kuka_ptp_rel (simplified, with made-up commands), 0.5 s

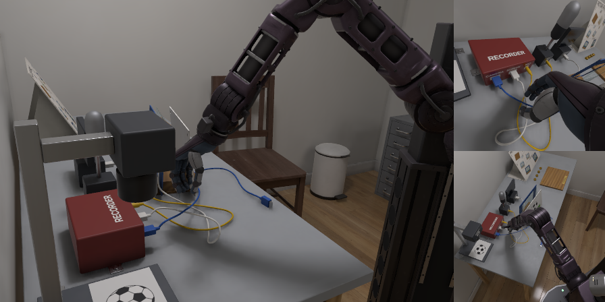R joints -8 135 -75 102 -60 7 -84, 171 -639 106, 29 9 -95, -36 -91 -19, 21, tips 13 24 103, 17 57 105, 4 58 105, -10 59 102, -23 60 92. Torso joints 593. Base. Camera 835 -462 445, -93 -14 -35, -16 99 4

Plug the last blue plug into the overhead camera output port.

PTP_REL {A1 15.79, A2 3.79, A3 -27.30, A4 14.67, A5 -16.69, A6 -30.15, A7 -27.44}
GRIP(25.6)
SET_thumb({thumb_x 0.0, thumb_y -4.2, thumb_z 1.4})
SET_index({index_x 0.0, index_y 1.3, index_z 0.0})
SET_middle({middle_x -0.3, middle_y 1.0, middle_z 0.4})
SET_torso({t1 1.0})
